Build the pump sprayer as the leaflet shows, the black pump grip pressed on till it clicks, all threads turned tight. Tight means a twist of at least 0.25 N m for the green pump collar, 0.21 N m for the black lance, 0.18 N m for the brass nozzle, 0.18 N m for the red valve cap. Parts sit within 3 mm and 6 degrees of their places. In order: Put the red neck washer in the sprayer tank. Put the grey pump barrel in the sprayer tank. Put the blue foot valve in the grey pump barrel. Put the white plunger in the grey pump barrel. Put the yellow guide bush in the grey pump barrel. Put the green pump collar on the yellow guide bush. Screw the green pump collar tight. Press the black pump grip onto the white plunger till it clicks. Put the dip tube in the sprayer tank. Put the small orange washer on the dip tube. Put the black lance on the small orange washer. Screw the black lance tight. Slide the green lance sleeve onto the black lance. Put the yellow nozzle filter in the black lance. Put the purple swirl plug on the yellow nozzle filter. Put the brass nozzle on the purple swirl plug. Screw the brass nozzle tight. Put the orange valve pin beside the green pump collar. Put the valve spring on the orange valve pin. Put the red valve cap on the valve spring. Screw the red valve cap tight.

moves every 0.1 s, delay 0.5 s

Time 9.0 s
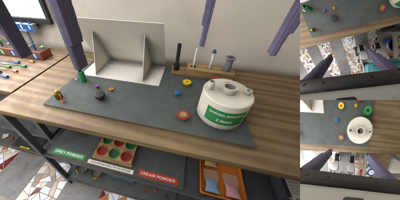C542 R547533328500600500594500466128e568485259 L453533314500600500594500466128e394483271 E520542

hold
R500497500 L500497500
R500490500e500491500 L500490500e500491500
R500482500e500482500 L500482500e500482500
R500477500e499478500 L500477500e501477500
R500476500e498479501 L500476500e501478500
R500477500e499480501 L500477500e501479500
R500480500e500480500 L500480500e500480500
R500486500e503480499 L500486500e498482500
Re503487499 Le498489501
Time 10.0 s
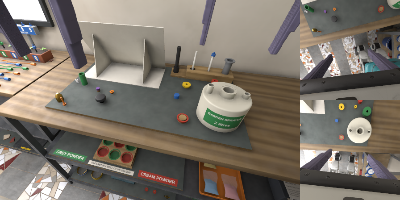C542 R547532328500600500594500466128e568486259 L453533314500600500594500466128e394484271 E520542

hold
hold
L500499500
hold
hold
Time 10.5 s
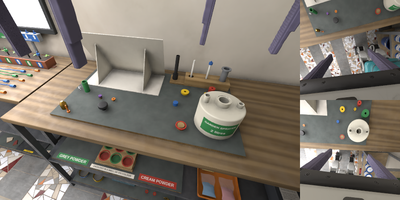C542 R547533328500600500594500466128e568486259 L453533314500600500594500466128e394484271 E520542

B501500504
B502500511
B503500518
B504500525
R499500500 B505500531
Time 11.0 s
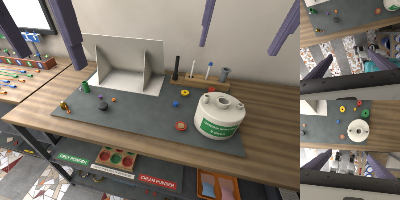C542 R547533328500600500594500466128e568485259 L453533314500600500594500466128e394483271 E520542

L499500500 B506500538
B507500544
B508501551
R499500501 B509501556
B510501561
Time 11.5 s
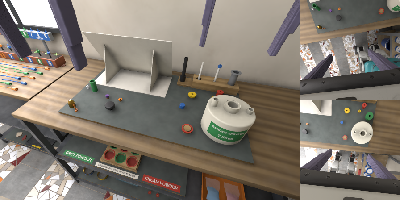C542 R547533328500600500594500466128e569485257 L453533314500600500594500466128e394483272 E520542

B511500565
B511500570
L500500499 B512501574
L499500499 B512501577
B513501579
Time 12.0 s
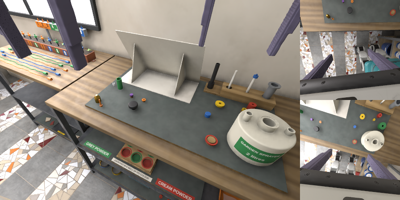C542 R546533328500600500594500466128e569485256 L452533314500600500594500466128e395483273 E520542

B513501581
B513501583
B513501584
R499499500 B514501584
B514501584
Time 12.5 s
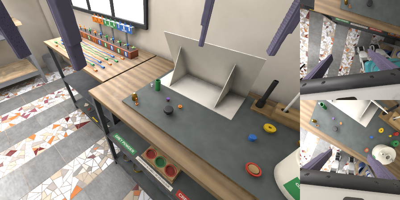C542 R546533328500600500594500466128e569485256 L452534314500600500594500466128e395483273 E520542

B513501583
B513501581
B513501578
B512501576
B512501573
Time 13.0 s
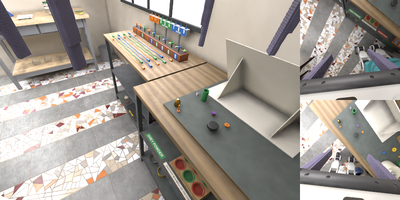C542 R546533328500600500594500466128e569486256 L452533314500600500594500466128e395483273 E520542

B511501569
B510501565
B510500560
R500500499 B509500554
B508500549
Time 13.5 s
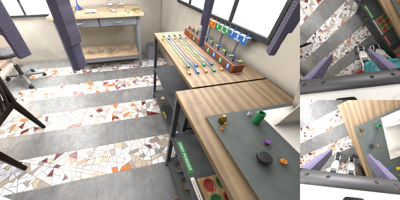C542 R546533328500600500594500466128e569485256 L452533314500600500594500466128e394483273 E520542

R501500500 L501500500 B507500543
B506500537
R501500500 B505501530
B504500523
B502500516
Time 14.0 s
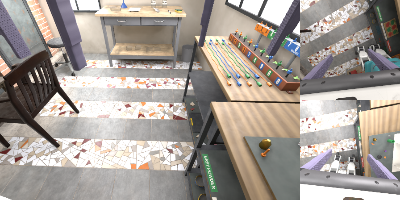C542 R546533328500600500594500466128e568485259 L452533314500600500594500466128e393483271 E520542

R502500499 L501500500 B501500509
B503500503
B514500500
B528500500
B536500500
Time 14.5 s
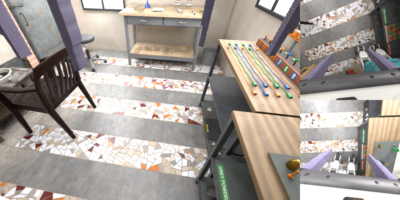C542 R546533328500600500594500466128e568485258 L453534314500600500594500466128e394483271 E520542

B532500500
B517500500
hold
B499500500
B500500500
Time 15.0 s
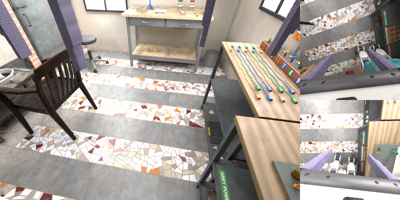C542 R547533328500600500594500466128e569485258 L453534314500600500594500466128e393483271 E520542

B503500500
B504500500
B505500500
B506500500
B507500500
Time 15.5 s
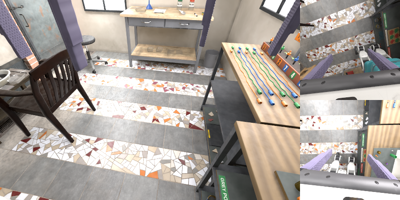C542 R547533328500600500594500466128e569485259 L453533314500600500594500466128e394483272 E520542

B507500500
B508500500
B509500500
B509500500
B509500500
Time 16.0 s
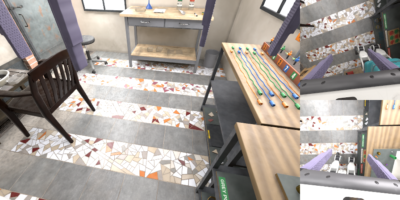C542 R547533328500600500594500466128e569485259 L453534314500600500594500466128e393483271 E520542

B510500500
B510500500
B510500500
B511500500
B511500500
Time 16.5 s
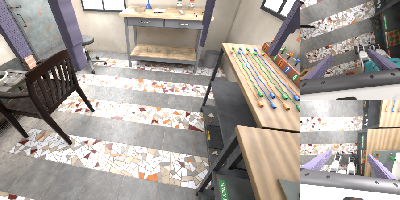C542 R547533328500600500594500466128e568485258 L453534314500600500594500466128e393483270 E520542

B511500499
B511500499
B510500500
B510500500
B510500500
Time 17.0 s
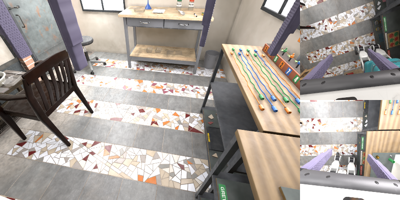C542 R547533328500600500594500466128e568485258 L453534314500600500594500466128e393483271 E520542

B510500500
B509500500
B508500500
B508500500
B507500500
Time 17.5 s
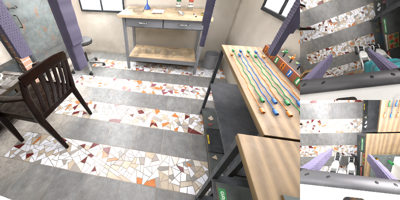C542 R547533328500600500594500466128e568485258 L453534314500600500594500466128e393483271 E520542

B506500500
B506500500
B505500500
B504500500
B503500500
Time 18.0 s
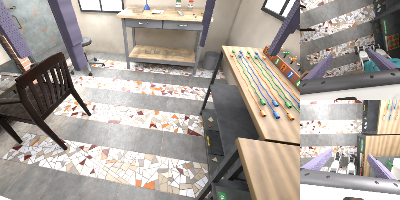C542 R547533328500600500594500466128e568485258 L453534314500600500594500466128e393483271 E520542

B502500500
B501500500
hold
hold
hold
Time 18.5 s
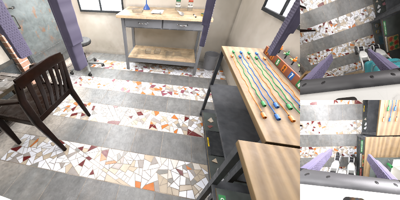C542 R547533328500600500594500466128e568485258 L453534314500600500594500466128e393483271 E520542

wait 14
E497500
E482499
E457497
E426494
E396492
E371490
E352488
E341487
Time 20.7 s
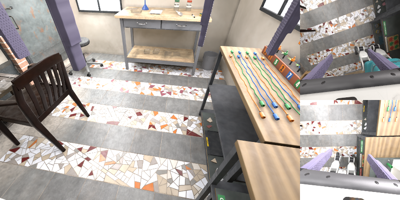C542 R545533328500600500595500468128e568485260 L451534313500600500595500468128e393483269 E519542

E339487
E346488
E361489
E384491
E413493
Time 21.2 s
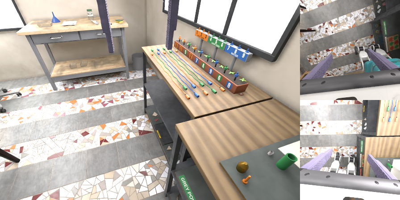C539 R485534337500600500597500523128e541486291 L414534274500600500597500523128e387484206 E487539

E446496
hold
hold
hold
hold
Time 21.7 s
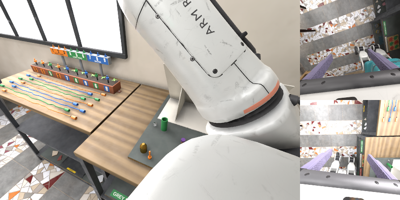C536 R412536292500600500551500586128e483488301 L407536198500600500551500586128e438486131 E441536

hold
hold
hold
B500500507
B500500522
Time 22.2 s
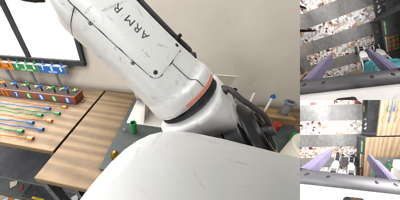C535 R401536275500600500534500594128e470488296 L414536181500600500534500594128e457486121 E430535

R500500499 L500500499 B500500539
L500500498 B500500553
R500500498 B500500562
L501500499 B500500565
R500500499 B500500562
B500500554
B500500540
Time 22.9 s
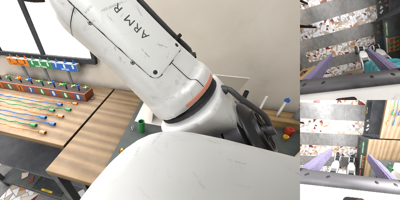C535 R401536275500600500534500594128e472488297 L414536180500600500534500594128e455486122 E430535

R500500502 B500500523
L499500502 B504500507
R500500502 B515500499
B530500498
B542500499
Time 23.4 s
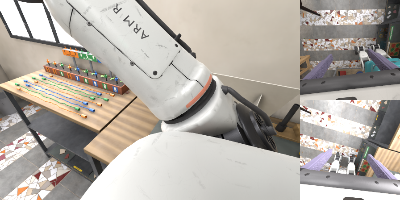C535 R401536274500600500534500594128e471488297 L414536180500600500534500594128e456486122 E430535

B546500500
B539500500
B525500500
B508500499
B499500495
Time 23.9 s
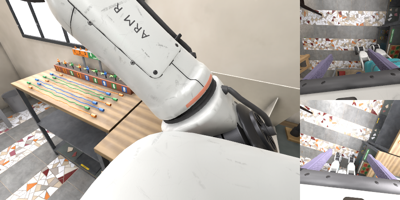C535 R401536275500600500534500594128e472488296 L414536180499600500534500594128e459486120 E430535

B497500489
B499500481
B500500474
R500500502 L499500501 B501500468
B501500462
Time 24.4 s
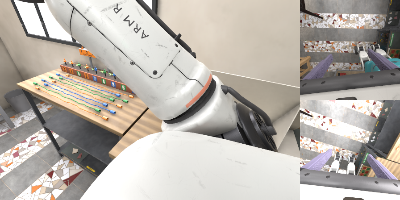C535 R401536275501600500534500594128e470488296 L414536180500600500534500594128e457486121 E430535

B500500456
L500500501 B500500450
B500500445
L500500501 B500500440
B500500435
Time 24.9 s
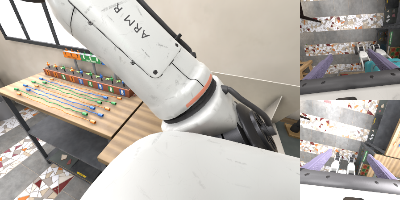C535 R401536275500600500534500594128e469488296 L414536181500600500534500594128e458486121 E430535

B500500431
R501500501 B500500427
B500500424
B500500421
R500500500 B500500419
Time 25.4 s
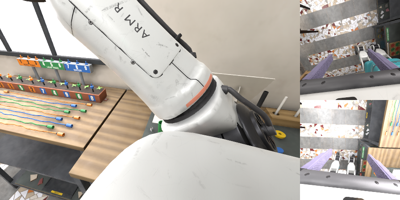C535 R401536275500600500534500594128e468488295 L414536181500600500534500594128e459486120 E430535

B500500418
B500500417
B500500416
B500500416
B500500417
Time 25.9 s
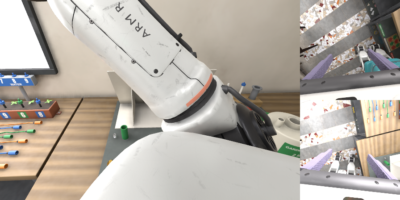C535 R401536275500600500534500594128e468488295 L414536181500600500534500594128e460486120 E430535

B500500418
B500500419
B500500422
B500500425
B500500428
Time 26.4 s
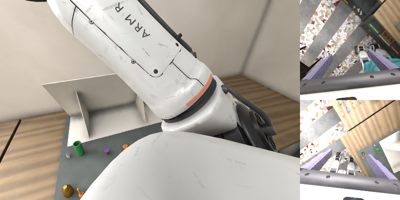C535 R401536275500600500534500594128e470488297 L414536181500600500534500594128e457486122 E430535

B500500432
B500500436
B500500441
B500500446
R500500499 B500500451
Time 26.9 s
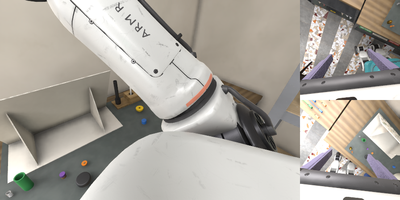C535 R401536275500600500534500594128e468488296 L414536181500600500534500594128e460486120 E430535

B500500457
B500500463
B500500470
L500500499 B500500476
B500500483
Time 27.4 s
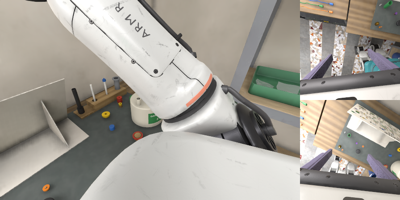C535 R401536275500600500534500594128e469488296 L414536181500600500534500594128e459486120 E430535

R499500499 L501500499 B500500490
hold
hold
hold
hold
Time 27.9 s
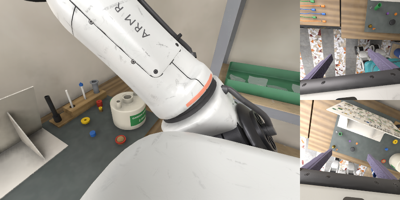C535 R401536275500600500534500594128e470488296 L414536181500600500534500594128e458486121 E430535

hold
E510500
E533500
E558500
E570500
E561500
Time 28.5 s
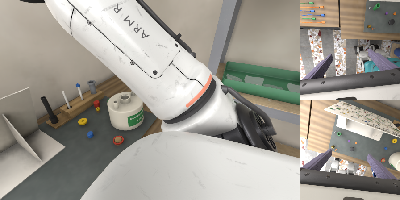C535 R401536275500600500534500594128e470488296 L414536181500600500534500594128e457486121 E430535

hold
hold
hold
hold
hold
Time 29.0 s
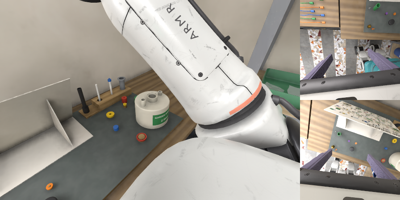C535 R414536296500600500555500584128e486488301 L406536201500600500555500584128e434486134 E443535

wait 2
R503501505500492500500
R506501512500484500500e504505514
R508501518500477500500
R509501521500471500500
R511502522500469500500
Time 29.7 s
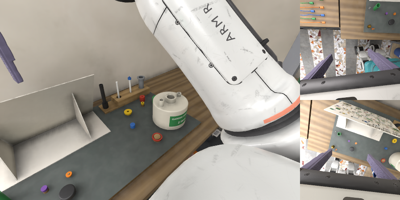C535 R421536304500600500562500578128e493488302 L404536210500600500562500578128e426486140 E449535

R511502523500468500500e510502515
R511501523500468500500e510501512
R511501523500468500500e509502512
R511502523500468500500e509504513
R511502523501468500500e508505513
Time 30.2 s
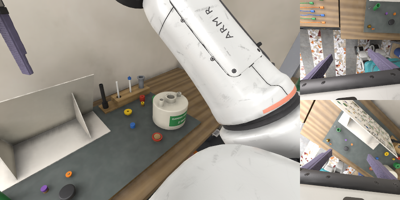C535 R425536312500600500528500596128e496490309 L404536210500600500562500578128e426486140 E449535

R511501523501468500500e507505513
R511501523500468500500e507506512
R510502523500468500500e507506511
R510502523500468500500e506506510
R511501523500468500500e506505510
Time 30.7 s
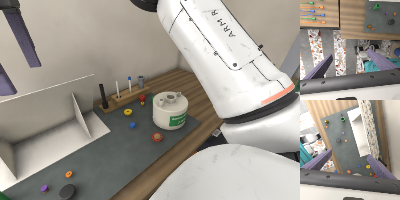C535 R431537324500600499468500595128e502492317 L404536210500600500562500578128e426486140 E449535

R511501523501468500500e507506509
R511502523501467500500e506506508
R511502523500467500500e505506508
R511501523500468500500e504505507
R511501523501469500500e504505507
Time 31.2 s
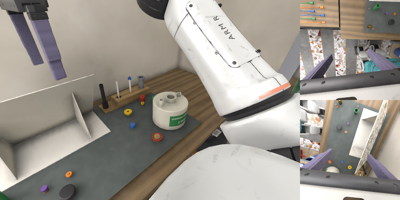C535 R437538337500600499420500560128e506495323 L404536210500600500562500578128e426486140 E449535

R510502522501470500500e503505506
R509502520500472500500e502504504
R507501515500478500500
R505500510500486500500
R502500505500493500500
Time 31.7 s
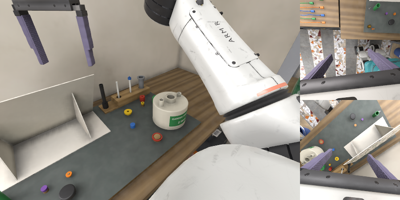C535 R443539350500600500400500503128e509498328 L404536210500600500562500578128e426486140 E449535

hold
hold
hold
hold
R509511499501502500460 L505500491
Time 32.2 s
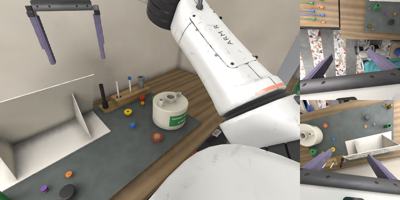C535 R447539358500600499407500464128e510500330 L404536210500600500562500578128e426486140 E449535

R519523499501503500460 L510500481
R529533499500505500460 L514499472
R533539498499506500500 L516500466
R535543497499506500500e547517518 L517501464
R535544496500506500500e545517513 L517500466e509521474
R535544496500506500500e542519511 L514499472e513513480
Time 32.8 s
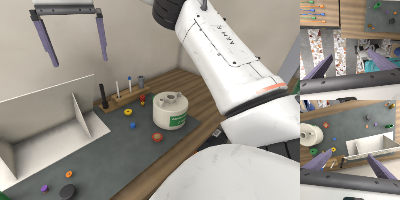C535 R449543358500600501407500464128e513501332 L405536208500600500562500578128e426487139 E449535

R536544497499506500500e540522508 L510499480e514506486
R536544498499507499460e538523505 L505500489e509502493
R535543498500507499470e536524503
R535543497500506499500e536524500
R536544497500506500500e536524497
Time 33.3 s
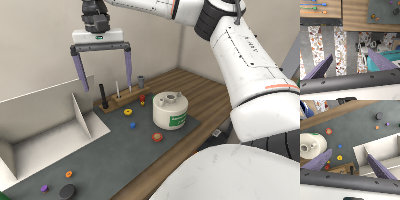C535 R469567356500600501403500476111e542512344 L414536189499600501562500578128e431500122 E449535

R536544498500506500500
R535543498499506500500
R534542497499506499500
R532539497500506499500
R525530498501505500500
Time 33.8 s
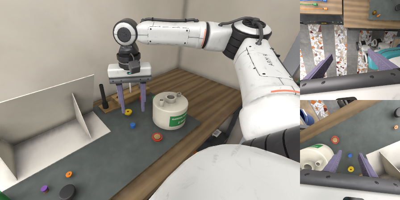C535 R487589355500600501401500487060e559522345 L415536186500600500562500578128e433500120 E449535

R518521499500503500500
R509511499
hold
R500500500
R500500500500501500500
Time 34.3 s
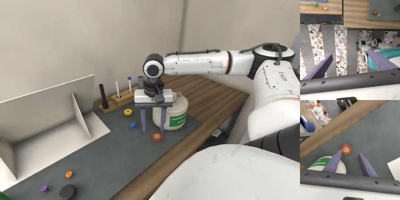C535 R505611353500600500400500499060e577536340 L415536186500600500562500578128e433500120 E449535

L501500500
hold
R500501500
R499506499
R498512497
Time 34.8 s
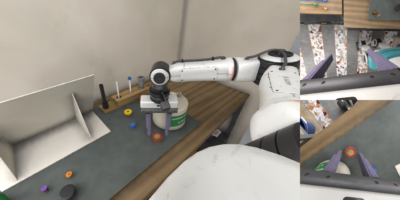C535 R508616353500600500400500500060e581539338 L415536186500600500562500578128e433500120 E449535

R499513498
R500509499500499500496
R500504500
hold
hold
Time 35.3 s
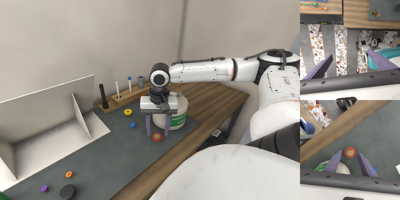C535 R508617353500600500400500501060e581539338 L416536186500600500562500578128e433500120 E449535

R500500500500500500496
hold
R500500500500500500496
hold
R500500500500500500496
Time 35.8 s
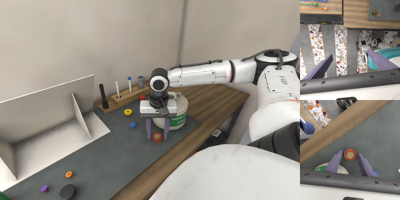C535 R508621352500600500400500500056e580539339 L416536186500600500562500578128e433500120 E449535

hold
R500500500500500500496
hold
R500498500500500500496
R500491500
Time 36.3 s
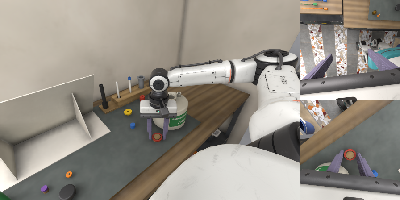C535 R508621352500600500400500500044e580539339 L416536186500600500562500578128e433500120 E449535

R500481501500501500500
R502471505500506500500
R503464509500511500500
R504456514500516500500
R505451518500520499500
R507452522500524499500
